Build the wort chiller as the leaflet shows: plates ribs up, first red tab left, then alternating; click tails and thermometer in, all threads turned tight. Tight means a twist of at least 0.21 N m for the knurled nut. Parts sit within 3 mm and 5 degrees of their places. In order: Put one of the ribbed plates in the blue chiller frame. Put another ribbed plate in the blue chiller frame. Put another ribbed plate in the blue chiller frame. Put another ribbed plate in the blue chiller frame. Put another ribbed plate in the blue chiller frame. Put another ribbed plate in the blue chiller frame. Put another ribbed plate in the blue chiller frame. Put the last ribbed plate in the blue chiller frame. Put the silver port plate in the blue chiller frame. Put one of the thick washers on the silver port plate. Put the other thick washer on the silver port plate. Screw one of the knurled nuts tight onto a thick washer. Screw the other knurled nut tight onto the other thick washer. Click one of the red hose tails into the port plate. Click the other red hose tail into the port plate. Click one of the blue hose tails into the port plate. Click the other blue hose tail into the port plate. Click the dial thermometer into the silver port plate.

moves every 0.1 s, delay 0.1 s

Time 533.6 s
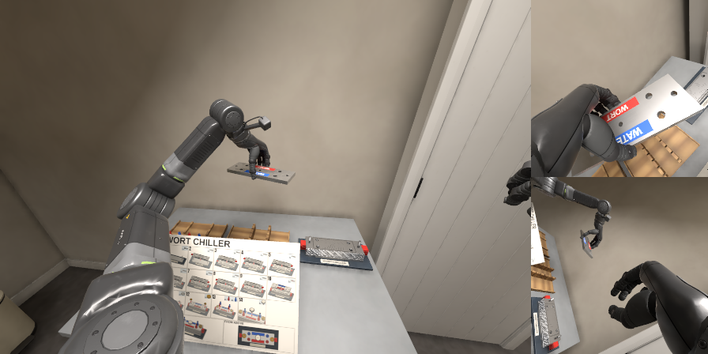C526 R590535302491574566437444554014t515532624i524561626m506561625r490540566l479539560e622546192 L492560391509600496453501411069t515495625i520411626m504411625r487411622l473413609e422560340 E547524

B519478432
B519479434
B515483445
B511487459
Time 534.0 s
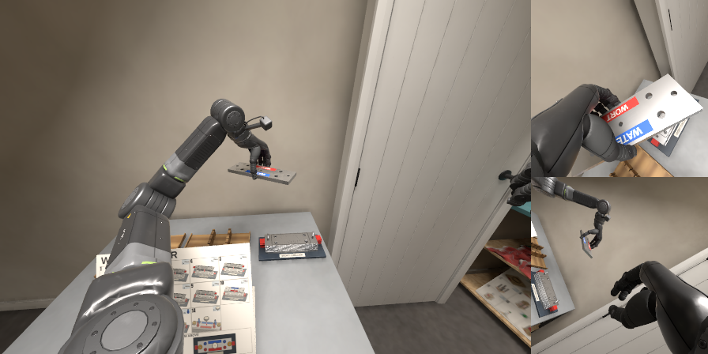C526 R589536302490574566438444554014t515532624i524561626m506561625r490540566l479539560e618547192 L492559391507600496453500412069t515495625i520411626m504411625r487411622l473413609e419560340 E547524

B506493477
B504497487
B507496481
B513493464
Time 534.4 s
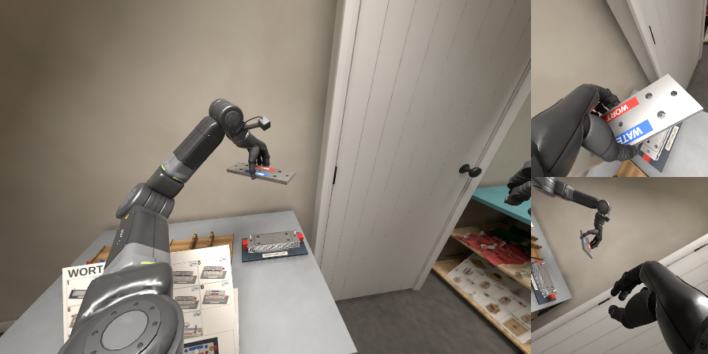C525 R589535302491574567437444554014t515532624i524561626m506561625r490540566l479539560e620546190 L492559391508600497453501412069t515495625i520411626m504411625r487411622l473413609e422560341 E547524

B519489447
B523486436
B525485432
B524486434
